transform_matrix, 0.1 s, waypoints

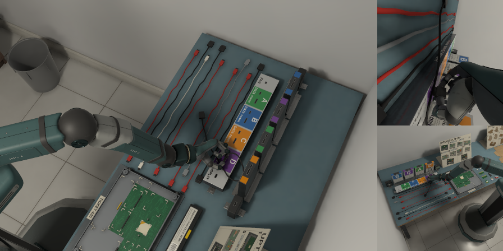R 572 -520 46, 8 -83 -56, 100 6 5, 7, tips 12 32 106, 19 63 109, 7 45 63. Base. Camera 98 -796 1431, 34 30 -89, 55 -83 -7
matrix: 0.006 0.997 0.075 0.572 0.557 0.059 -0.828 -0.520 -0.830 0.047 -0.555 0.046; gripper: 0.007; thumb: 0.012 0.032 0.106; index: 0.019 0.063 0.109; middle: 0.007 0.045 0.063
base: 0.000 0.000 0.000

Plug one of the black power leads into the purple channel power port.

matrix: 0.001 0.997 0.071 0.571 0.550 0.059 -0.833 -0.521 -0.835 0.040 -0.548 0.045; gripper: 0.000; thumb: 0.014 0.039 0.102; index: 0.020 0.052 0.104
